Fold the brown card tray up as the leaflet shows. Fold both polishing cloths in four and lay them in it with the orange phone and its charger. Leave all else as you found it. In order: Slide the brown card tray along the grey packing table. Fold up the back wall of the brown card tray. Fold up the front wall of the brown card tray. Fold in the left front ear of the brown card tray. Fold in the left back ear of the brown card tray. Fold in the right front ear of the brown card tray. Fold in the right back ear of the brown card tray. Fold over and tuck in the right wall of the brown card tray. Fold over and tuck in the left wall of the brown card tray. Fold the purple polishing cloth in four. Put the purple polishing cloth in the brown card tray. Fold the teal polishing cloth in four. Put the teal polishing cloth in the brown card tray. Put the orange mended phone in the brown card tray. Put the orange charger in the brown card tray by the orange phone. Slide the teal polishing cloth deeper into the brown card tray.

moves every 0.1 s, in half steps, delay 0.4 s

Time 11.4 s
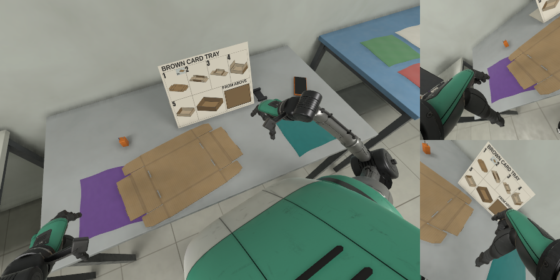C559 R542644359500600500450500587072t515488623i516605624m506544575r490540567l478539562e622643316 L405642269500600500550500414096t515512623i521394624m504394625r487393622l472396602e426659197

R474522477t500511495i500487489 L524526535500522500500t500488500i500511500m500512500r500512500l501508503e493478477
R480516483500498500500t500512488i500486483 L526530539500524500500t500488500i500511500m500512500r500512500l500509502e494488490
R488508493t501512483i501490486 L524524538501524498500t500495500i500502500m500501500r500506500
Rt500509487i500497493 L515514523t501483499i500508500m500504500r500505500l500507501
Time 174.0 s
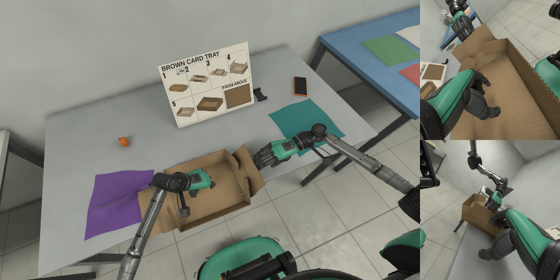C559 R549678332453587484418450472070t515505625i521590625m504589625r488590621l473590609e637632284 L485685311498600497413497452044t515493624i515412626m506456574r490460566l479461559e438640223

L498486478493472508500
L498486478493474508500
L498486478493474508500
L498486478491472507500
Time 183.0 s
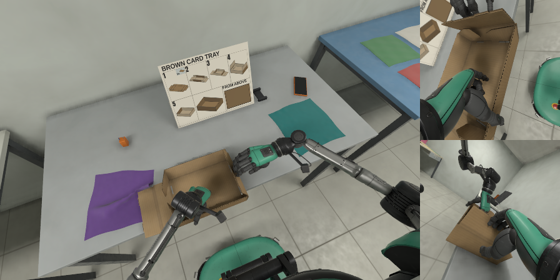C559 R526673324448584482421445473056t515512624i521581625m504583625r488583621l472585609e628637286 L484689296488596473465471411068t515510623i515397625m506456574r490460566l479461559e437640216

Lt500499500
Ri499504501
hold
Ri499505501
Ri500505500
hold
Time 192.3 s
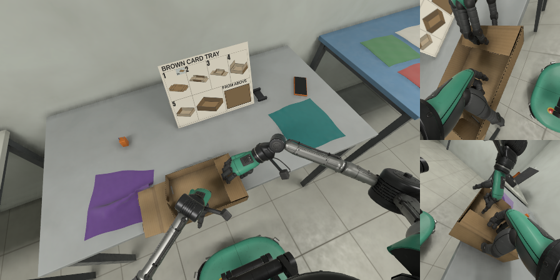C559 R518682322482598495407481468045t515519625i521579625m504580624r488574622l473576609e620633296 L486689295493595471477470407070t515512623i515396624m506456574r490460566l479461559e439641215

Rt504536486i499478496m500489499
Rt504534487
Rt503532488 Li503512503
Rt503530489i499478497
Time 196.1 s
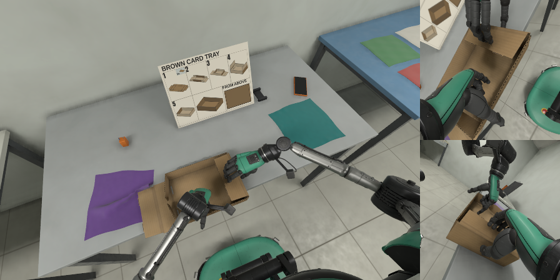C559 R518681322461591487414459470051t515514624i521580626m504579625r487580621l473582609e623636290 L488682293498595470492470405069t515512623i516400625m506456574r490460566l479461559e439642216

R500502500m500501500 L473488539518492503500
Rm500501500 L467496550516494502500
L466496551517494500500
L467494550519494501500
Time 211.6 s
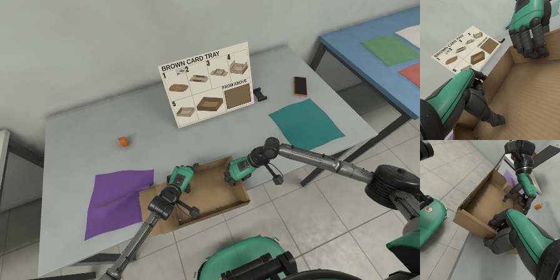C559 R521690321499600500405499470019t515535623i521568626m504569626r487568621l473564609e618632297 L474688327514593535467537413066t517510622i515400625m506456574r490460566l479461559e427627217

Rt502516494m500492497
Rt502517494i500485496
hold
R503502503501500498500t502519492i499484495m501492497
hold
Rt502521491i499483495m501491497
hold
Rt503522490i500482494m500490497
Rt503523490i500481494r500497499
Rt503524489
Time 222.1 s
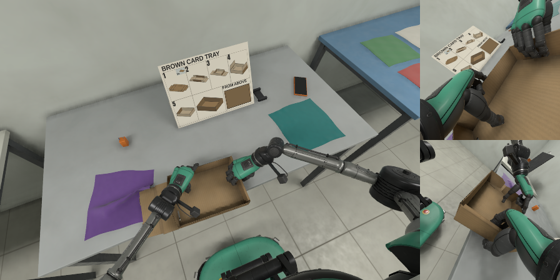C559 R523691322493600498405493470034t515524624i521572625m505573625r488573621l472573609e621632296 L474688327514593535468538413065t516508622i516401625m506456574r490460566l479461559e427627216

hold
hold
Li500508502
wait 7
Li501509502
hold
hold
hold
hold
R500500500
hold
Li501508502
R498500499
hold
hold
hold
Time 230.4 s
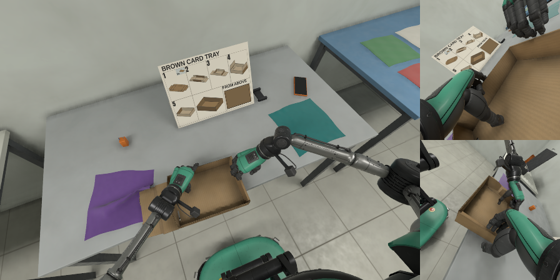C559 R527677323500600501405500469036t515521624i521572626m504572625r488573622l472574609e624626298 L474688327514593535468538413065t516508622i515400625m506456574r490460566l479461559e427627216

R499518502i500501500
R502524501
R502528501
R504530501
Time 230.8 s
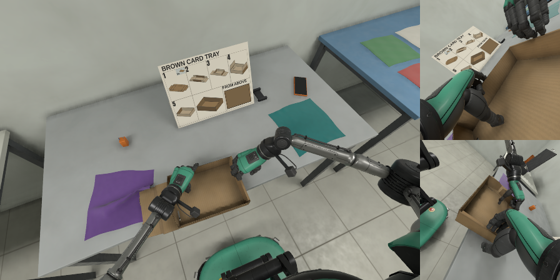C559 R527678323499600500405499470035t515521624i521571625m504572625r488573622l472574609e625626298 L474688327514593535468538413065t516508622i515400625m506456574r490460566l479461559e427627216

Ri500503501
Ri500504502m501502501 Li502509502
Ri500505502m501503501
hold
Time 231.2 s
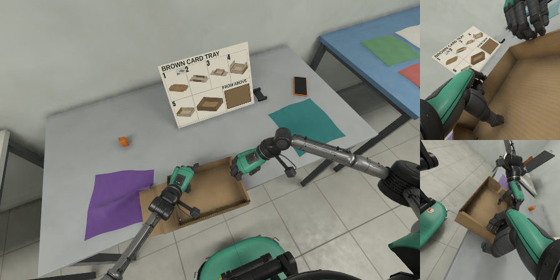C559 R527678323498600500405498470034t515521624i521570624m504570624r488573622l472574609e624627298 L474688327514593535468538413065t516508622i515400625m506456574r490460566l479461559e427627217

Ri500506502m500503502
Li501508502
Ri500506502m500503502 Lt496500500
Ri500507502
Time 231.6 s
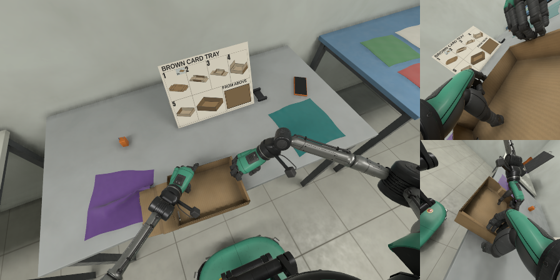C559 R527678323497600500405497470035t515521624i521570625m505571625r488573622l472574609e625627297 L474688327514593535468538413065t516508622i516400625m506456574r490460566l479461559e427627217

hold
R504528501i500507502m499503501
Ri500508501
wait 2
Ri500508502
R504526501m499502502 L494514498
R504524501i500509502 L494512498t497500500
R502522501 L494508498
R501520503 L495504496
R502516501 L497500497
R502514501 L499498497t501503500
R504512501i500498500m500502502 L500496500t502504501
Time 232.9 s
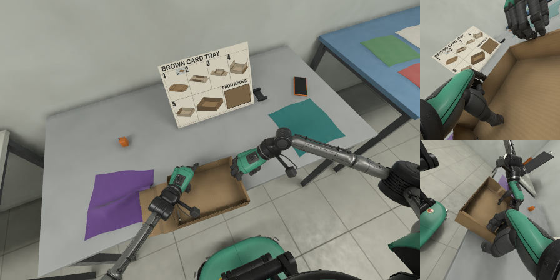C559 R527678323497600500405498469036t515521624i521571625m504573625r488573622l472574609e625627297 L474688327513593535468538413064t515508623i516400625m506456574r490460566l479461559e427627216

R504510501i500494499m500502502 L500496500t502504500
Ri500493499 L501498498i500502500
Ri500496499 L502500494i499500500
L503500492i499499499
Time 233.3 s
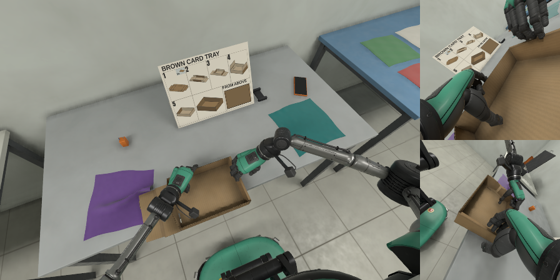C559 R527678323498600500405499469039t515521624i521579627m504572625r488573622l472574609e625627298 L473687327513593535467538413064t514510623i516406627m506456574r490460566l479461559e427627216

R504510501 L503500491i500498499
Rm500502502 L503500491
L503500492i501499500
hold
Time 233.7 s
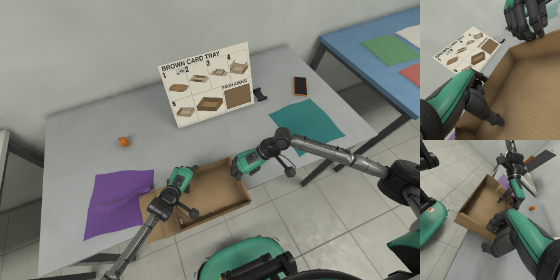C559 R527678323499600501405499469036t515521624i521572626m504572625r488573622l472574609e625627298 L474687326513593535467538413066t515512623i515406626m506456574r490460566l479461559e426627215

Li501501501
L503502499i501503501
hold
hold
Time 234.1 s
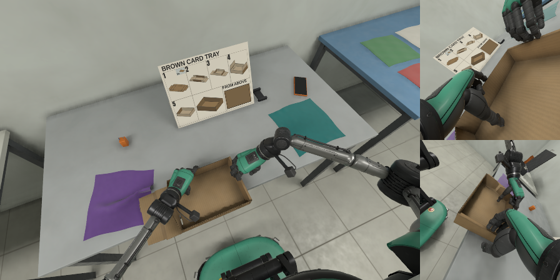C559 R527678323499600501405499469036t515521624i521572625m504572625r488573622l472574609e625627298 L474687324513593535467538413068t515512623i515403625m506456574r490460566l479461559e426627214

hold
hold
hold
hold
R502502501t500498500i500502500m499505502r500502500l500502500 L500498506
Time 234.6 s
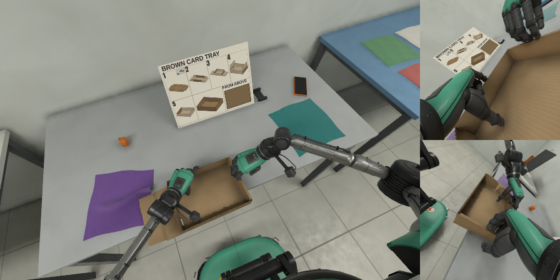C559 R527678323499600501405499469036t515521624i521572625m504572625r488573622l472574609e625627298 L474687324513593535467538413067t515512623i515403626m506456574r490460566l479461559e426627213

R502494501m499506502l500503500 L497496514
R500486500i500502500r500502500 L496494518i501502501
R496480499t500498500i500502500m500504500r500502500l500502500 L494490517i500494499
R479482492t500496500i500504500m500502499r500504500l500503500 L494474511500506500500i499490498
R463490484m501500498l500503500 L492460504500512500500i499491497
R452496480 L489452500500516500500
R451496482 L490452498500516500500i500497499
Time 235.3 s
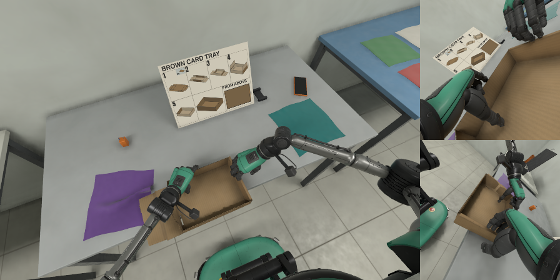C559 R527676323500600501405500470041t515520624i521574626m503577627r488575622l473577609e625626298 L474686327513593535467538413066t515512623i516405627m506456574r490460566l479461559e426626216

R451496482e465502513 L489452500500516500500
R456496481 L489456496500516500500
R464498487500502500500 L479472477502512501500
R476502491 L466492453503510499500
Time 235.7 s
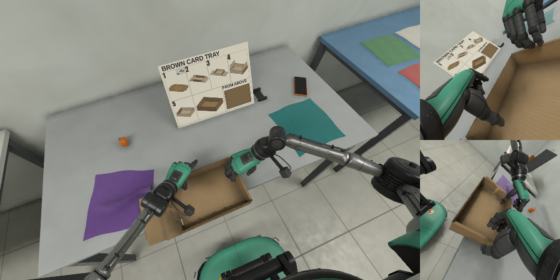C559 R520674320500600500405500469047t515516624i521577626m504578625r488578622l473580609e618628300 L472678328516593534460538416070t515512623i515399625m506456574r490460566l479461559e421615219

R481502493 L458504442504508500500
R481504493 L458506442504506500500
R481504493 L458508442504506500500
R482504496500502500500 L458508442505508498500
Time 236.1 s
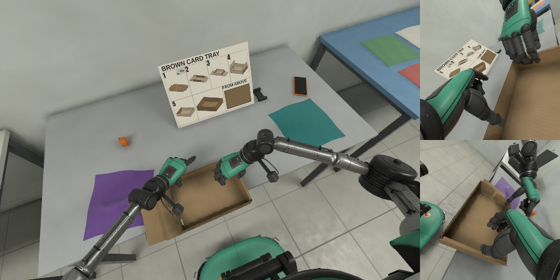C559 R511674317501600500405501470047t515516624i521578626m504578625r488578622l473580609e612628302 L468671325518592533452538421072t515512623i515394624m506456574r490460566l479461559e418608215

R482504496 L457508444507508498500
R483504494 L457508444506506500500
R481504493 L456508441504506500500
R482504496 L457506444504506500500
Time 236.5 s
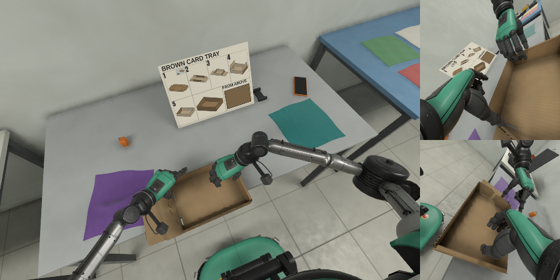C559 R507674316500600500404500470047t515516624i521578626m504578625r488578622l473580609e609629302 L459672313520591535449541424072t515512623i515394624m506456574r490460566l479461559e418608202

R485502494 L465504455504506500500
R491502497502502501500 L473504464504504500500
R492502497 L479504471
R492502497 L479504471502504501500
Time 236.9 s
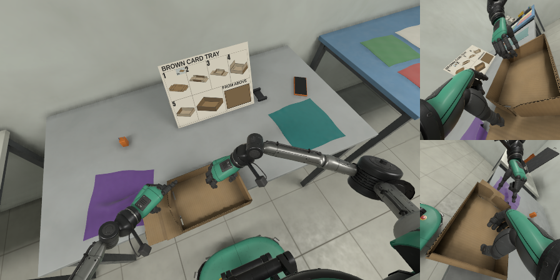C559 R504675315501600500404501471047t515516624i521578626m504578625r488578622l473580609e606630303 L451674301522590538446544428072t515512623i515394624m506456574r490460566l479461559e418604192

R491502497 L478504473502504501500
R490502498 L479506471502504501500
R491502497 L479504471503502499500
R492502497500502500500 L477504470503502499500
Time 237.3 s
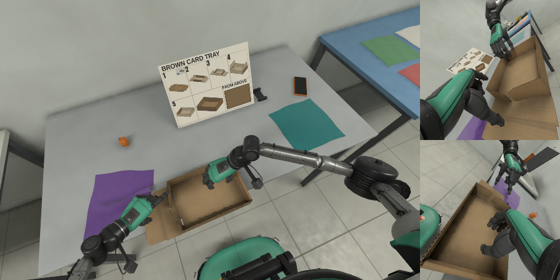C559 R502676314500600501404501472047t515516624i521578626m504578625r488578622l473580609e605630303 L445674294523589540444546431072t515512623i515394624m506456574r490460566l479461559e418600188

R489502496 L472504462504504500500e512508468
R485502494 L464504453504506501500e520522458
R483502494 L457506444504506501500e530538449
R483504494 L455506443504506500500e533542452
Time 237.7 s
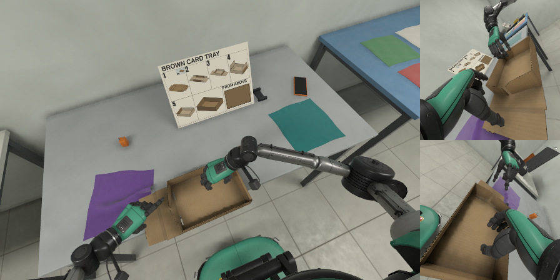C559 R500676314500600501404501472047t515516624i521578626m504578625r488578622l473580609e603631303 L441675289524588541442547433072t515512623i515394624m506456574r490460566l479461559e420601184

R486512497 L460514447506508500500e532548465
R494524498 L465526455510510502500e528552481
R500532500 L470532461511512504500e524552492
R502534501 L471534464511514504500e521550501
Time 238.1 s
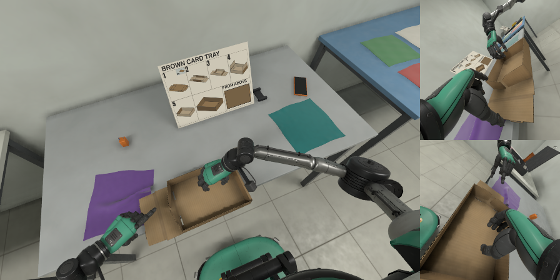C559 R497677313500600501404501473047t515516624i521578626m504578625r488578622l473580609e600631303 L433676279525587543439549437072t515512623i515394624m506456574r490460566l479461559e425607174

R500534500 L471534464511514504500e521550508
R500534500 L471534464512514502500e521550512
R500532500 L472534462512514502500e515540518
R500532500 L472536462511514504500
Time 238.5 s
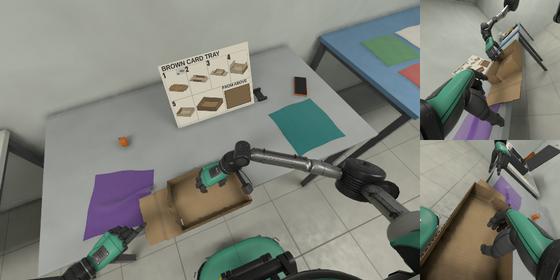C559 R495682313500600501404501473047t515516624i521578626m504578625r488578622l473580609e599633302 L426681270527584547434552445072t515512623i515394624m506456574r490460566l479461559e430617171

R500526500 L480534473508510503500
R500520500 L493534489
R502512501 L502532501
R502510501 L503532503
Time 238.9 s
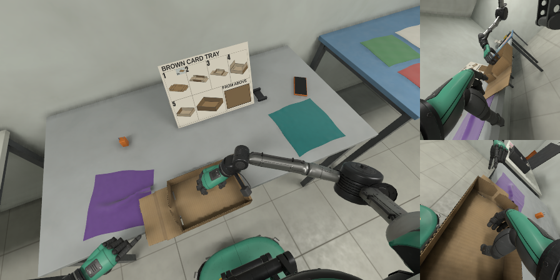C559 R495689313500600501404501473047t515516624i521578626m504578625r488578622l473580609e598635300 L420688262531580552429555457072t515512623i515394624m506456574r490460566l479461559e434626175

R502512501 L504534501
R500512500 L504532501
R500514500 L504532501
R502518501 L503534503
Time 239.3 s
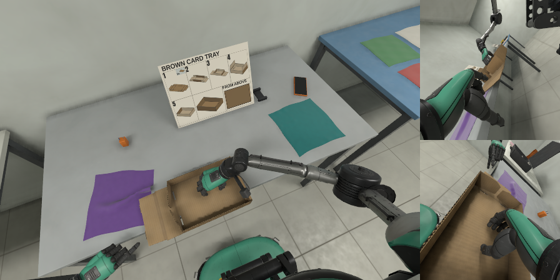C559 R495693313500600501404500473047t515516624i521578626m504578625r488578622l473580609e598636299 L418695260532579553427556461072t515512623i515394624m506456574r490460566l479461559e435630179

R502522501 L500534504
R504528501499502497500i500503500 L501534503
Ri500504501 L501524503
Rm499501501
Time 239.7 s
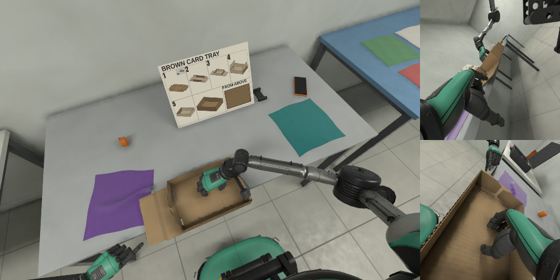C559 R495693313499600501404499473046t515515624i521576625m504577625r488578622l473580609e598636299 L419702260532579553427556461072t515512623i515394624m506456574r490460566l479461559e436634182

Rt500502501i500505501
L497500503
Ri500506501
R504530500i499506501
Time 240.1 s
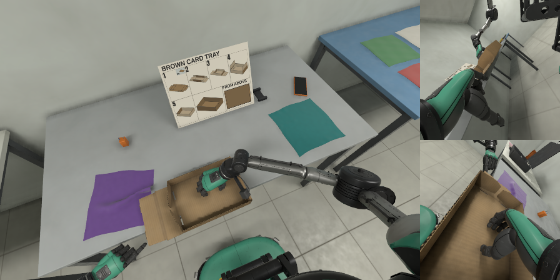C559 R495693313499600500404499473047t515515624i521575625m504577625r488578622l473580609e597636299 L420707260532579553427556461072t515512623i515394624m506456574r490460566l479461559e437637186

Rt500502500i499507501
Rm500501501
Ri500508501
Rt501503500
Ri500509501
hold
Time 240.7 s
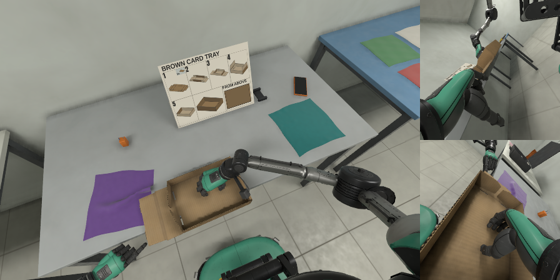C559 R495693313499600500404499473047t515515624i521575625m504577625r488578622l473580609e597636299 L420707260531579553427555460072t515512623i515394624m506456574r490460566l479461559e437637186

Ri500510501m500501501
L500502504
Rm500501501 L504504508
Ri499511501 L507506511
L508506514
Ri499511500 L508504512
Ri499512500 L511502510
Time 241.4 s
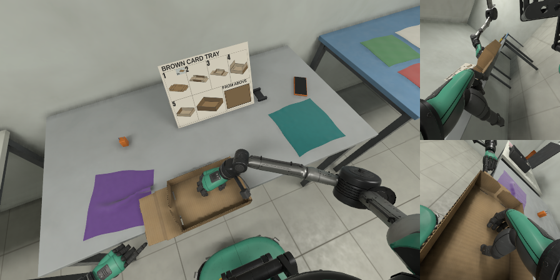C559 R495693313499600500404499473047t515516624i521576625m504578625r488578622l473580609e597636299 L420707261531579553427555460072t515512623i515394624m506456574r490460566l479461559e437637186

L512502507e497496490
L512500507
Rt501503501i500506500 L506496507
L502490505498502499500
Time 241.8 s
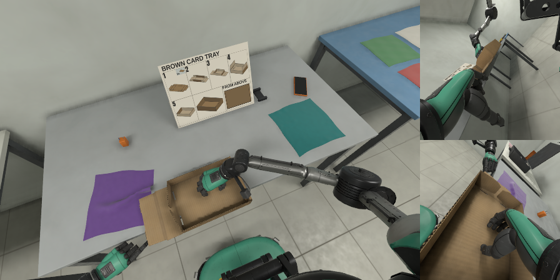C559 R495693313499600500404499473049t515515624i520581625m504578625r488578622l473580609e597636299 L423708263531579553427555460072t515512623i515394624m506456574r490460566l479461559e438638185

Ri501507500 L499486504
Rt501506499i501497500m500499500 L499486504499502497500
Rt501512498i500492500m500498500 L500486504
Rt501518496i500488499m500496499 L500484506498502499500
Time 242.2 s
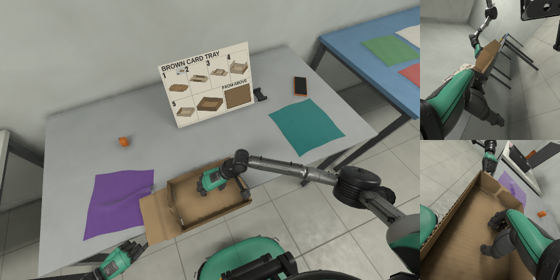C559 R495693313500600501404500473051t515515625i520585625m504577625r488578622l473580609e597637299 L424706263532579552426555460072t515512623i515394624m506456574r490460566l479461559e438636184

Rt501521496i500487499m500496499 L500484506498502499500
Rt501519497i500488499 L500484506497502497500
Rt500505500m500499500 L502482505
R512526502t499483503i501496501m500505501 L504480506496502499500
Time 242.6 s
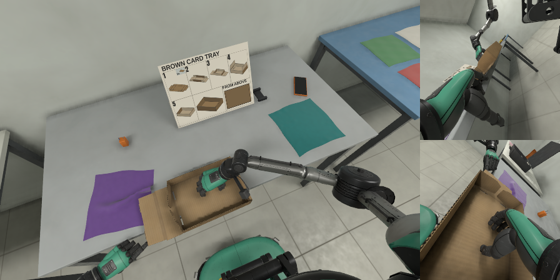C559 R495693313499600500404499473050t515516624i520584625m504576625r488578622l473580609e597637299 L424704263533579551427555461071t515512623i515395624m506456574r490460566l479461559e437635182

Rm500507501 L504482506496502499500
Rt499479503m500507502 L504482506i500498499
Rt499479502i501495501m499505501 L504482506499502497500
Rt499479502i500494501 L505480508499502497500
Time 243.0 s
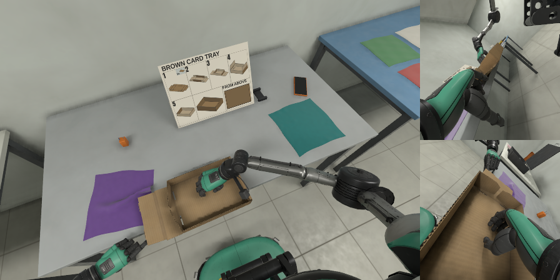C559 R494694312497600500404497474032t516531622i521581625m504574624r488578622l473580609e597637298 L425700264535580549427556461071t515512623i515396624m506456574r490460566l479461559e436633181

Rt498479502 L507478509497502497500i499495498
Rt498482501i500494500m500502501 L509478510496502499500
Rt498483501i500494500m500499500 L509478510496504499500i499493497
Rm501498500 L508476512495504496500i499493497e489486502
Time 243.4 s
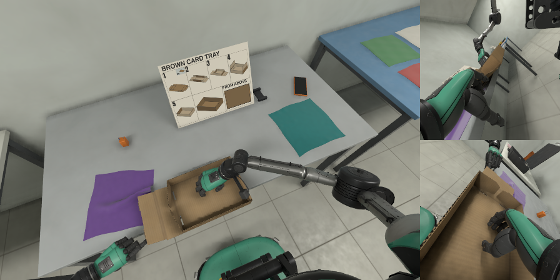C559 R494693313498600500404498474044t516521623i521580626m504579625r488578622l473580609e597637299 L426696265536580548427556461070t515512623i516398625m506456574r490460566l479461559e435632180

Rm501498500 L508476514495504496500i500492497e487486506
Rt499492500 L510478514493504495500e489488507
Rt499495500m500498500 L512480515493506495500i500492497e490494509
Rt500496500 L515482516493508495500e491496512
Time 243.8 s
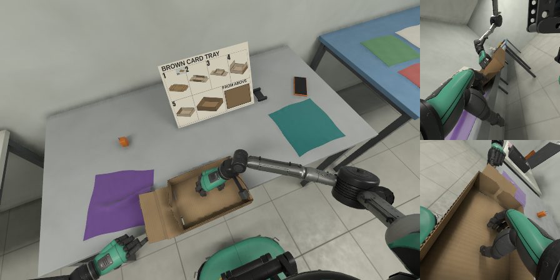C559 R494693312499600500404499474053t515510625i521576626m504579625r488578622l473580609e597637299 L428692266538581545427556461070t515512623i515397625m506456574r490460566l479461559e433629180

Rt500498500i501499500 L516482519495508496500i499495498
Rt500499500i501500499m500501500 L518482521495508496500
Rt500501500m500501500 L518484521495508496500i499495498
Rt500502500 L518484521493508495500
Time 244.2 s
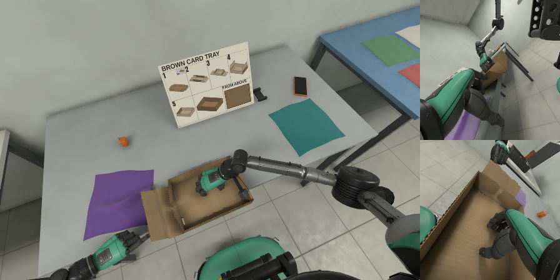C559 R494693312499600500404499474053t514509625i521575626m504577625r488578622l473580609e597637299 L430688268542581539427557462072t515512623i515393623m506456574r490460566l479461559e431627182

Rt500502500i501499500 L515484523492508497500
Rt500503499 L514488525492508499500
Rt500504499 L513490528494510500500i499495498
Rt500505500 L513492528494510500500
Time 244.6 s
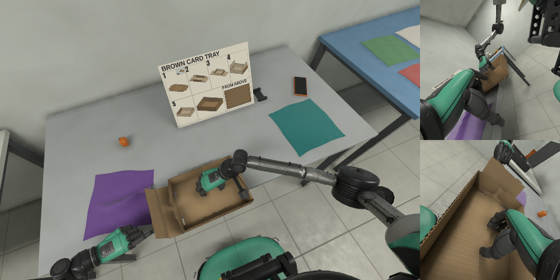C559 R494693313499600500404500474053t515510625i521577625m504578625r488578622l473580609e597637299 L434684271547582534426557464072t515512623i516394624m506456574r490460566l479461559e430627185

Rt500507500 L513492528492510499500
Ri500499501m499498501 L513494528491508501500
Rt500508501 L509496522494506500500i499497499
Rt500509501 Li499498499
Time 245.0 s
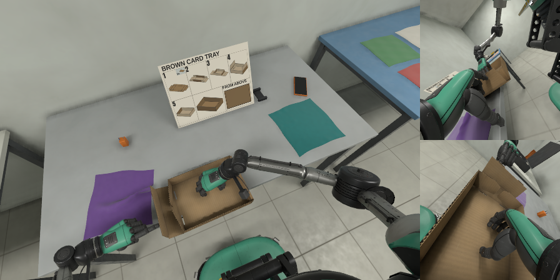C559 R494693313499600500404499474053t515510624i521578625m504579625r488578622l473580609e597637299 L436682276549583527424556467072t515512623i515393623m506456574r490460566l479461559e429628190

Rt500510500i500498500
Rt500510499 Li499499499
Rt500511499m500497500 Li499500500
Rt500512499 L500502504499500502500
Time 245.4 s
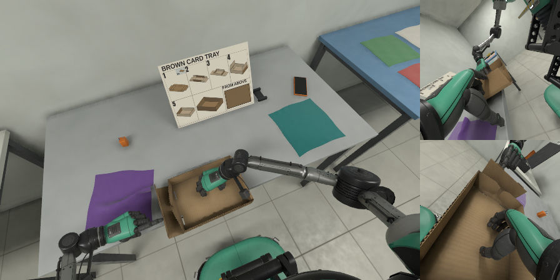C559 R494693313499600500404499474052t515512625i521578626m504579626r488578622l473580609e597637299 L438681279550584521423555468073t515512623i515392623m506456574r490460566l479461559e429630195

hold
Rt501512499m500496500 Li500501500
Rt501512499i500497500
Rt501512499
Rt501512499m500496500
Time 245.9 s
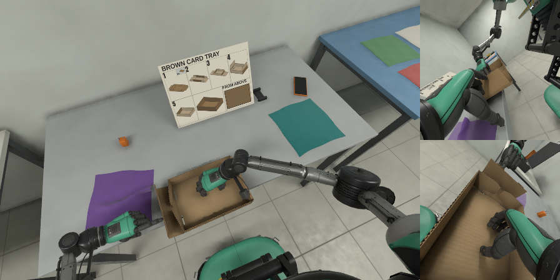C559 R494693313499600500404499474051t515513625i521578625m504579625r488578622l473580609e597637299 L438681279550584521422554468073t515512623i515393623m506456574r490460566l479461559e429630195

L499502502
Rt501511499 L495504496502496501500
Ri500496500 L492508486504494500500i501500500
Rm500498500 L492510482506492500500i501502500
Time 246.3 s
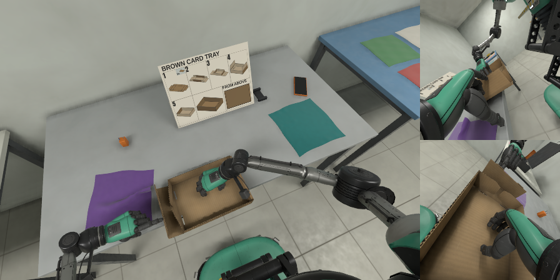C559 R494693313499600500404499474047t515516624i521578625m504577625r488578622l473580609e597637299 L438681279550584521422554468072t515512623i515394623m506456574r490460566l479461559e429630195

L492510482506492500500i501503501e500488472
Rm500499500 L492508482506494500500i501503501
Rt501508499 L490510481506494500500i501503501
Rt501507500i500495500 L490514481506492500500i501504501
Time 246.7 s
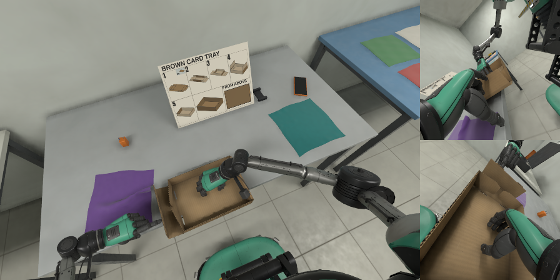C559 R494693313499600500404499473045t515518624i521579625m504576625r488578622l473580609e597637299 L437682276549583526424556467071t515512623i515396623m506456574r490460566l479461559e429629191

Rt502506500m501500500 L491516484506492502500i501503501
Rt502505500 L492518486505494504500i501503501
Rm500501500 L492520488505494504500i501502501
Rt502504500 L492520488506494502500
